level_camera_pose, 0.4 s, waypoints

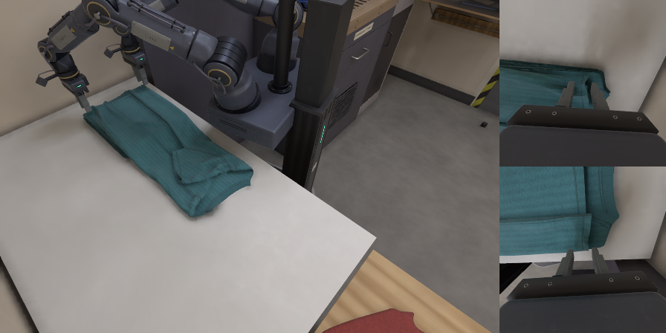R -447 670 1071, 6 100 -4, -72 7 69, 34. L -617 672 892, 5 100 -5, -72 7 69, 32. Base. Camera 756, 0 75 66, 100 0 0
R388668518506600496428507569034 L346668473505600495428507569032 B500500500

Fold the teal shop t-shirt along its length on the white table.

R398656509500600501427499569034 L356657464499600501428499569036
